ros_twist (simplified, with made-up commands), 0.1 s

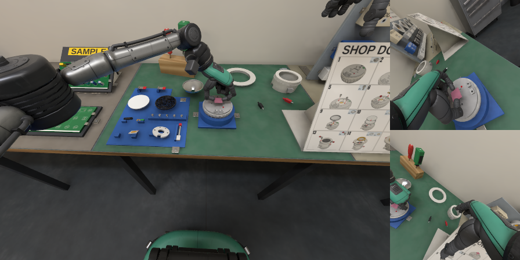R 542 -274 1101, 1 0 -100, 100 0 1, 96, tips 15 -12 123, 21 106 124, 4 106 125, -13 107 122, -28 104 102. L 589 -59 851, 1 0 -100, 0 100 0, 12, tips 18 -27 107, 17 -65 108, 6 -44 65, -10 -41 58, -22 -41 53. Base. Head 3 37. Camera 192 4 1182, 62 4 -79, 4 -100 -1

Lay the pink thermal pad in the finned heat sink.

right_twist: {linear: {x: 0.000, y: 0.000, z: 0.000}, angular: {x: 0.00, y: 0.00, z: 0.00}}
right_gripper: {position: 0.096}
right_thumb: {thumb_x: 0.000, thumb_y: 0.000, thumb_z: 0.000}
right_index: {index_x: 0.000, index_y: 0.000, index_z: 0.000}
right_middle: {middle_x: 0.000, middle_y: 0.000, middle_z: 0.000}
right_ring: {ring_x: 0.000, ring_y: 0.000, ring_z: 0.000}
right_little: {little_x: 0.000, little_y: 0.000, little_z: 0.000}
left_twist: {linear: {x: 0.003, y: -0.002, z: -0.012}, angular: {x: -0.08, y: -0.09, z: -0.09}}
left_gripper: {position: 0.000}
left_thumb: {thumb_x: 0.000, thumb_y: 0.000, thumb_z: 0.000}
left_index: {index_x: 0.000, index_y: 0.000, index_z: 0.000}
left_middle: {middle_x: 0.000, middle_y: 0.000, middle_z: 0.000}
left_ring: {ring_x: 0.000, ring_y: 0.000, ring_z: 0.000}
left_little: {little_x: 0.000, little_y: 0.000, little_z: 0.000}
cmd_vel: {linear: {x: 0.000, y: 0.000}, angular: {z: 0.00}}
head: {pan: 0.00, tilt: 0.00}
